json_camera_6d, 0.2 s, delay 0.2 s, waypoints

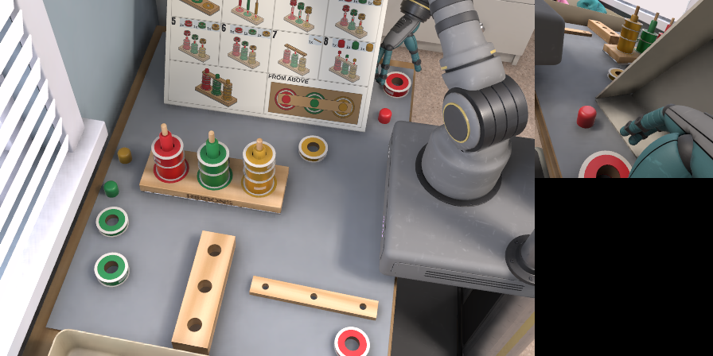R 276 -221 1408, 16 84 52, -92 32 -24, 77, tips 13 -5 105, 20 85 106, 5 84 105. Base. Camera 1848, 2 -56 -83
{"arm": {"position": [0.276, -0.221, 1.408], "rotation": [0.363, 0.442, -0.820, -0.919, 0.316, -0.236], "gripper": 0.077, "thumb": [0.013, -0.005, 0.105], "index": [0.020, 0.085, 0.106], "middle": [0.005, 0.084, 0.105]}, "base": [0.000, 0.000, 0.000]}

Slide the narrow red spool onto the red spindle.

{"arm": {"position": [0.275, -0.204, 1.430], "rotation": [0.363, 0.441, -0.821, -0.919, 0.317, -0.236], "gripper": 0.048, "thumb": [0.012, 0.011, 0.104], "index": [0.020, 0.071, 0.105], "middle": [0.005, 0.065, 0.105]}, "base": [0.000, 0.000, 0.000]}
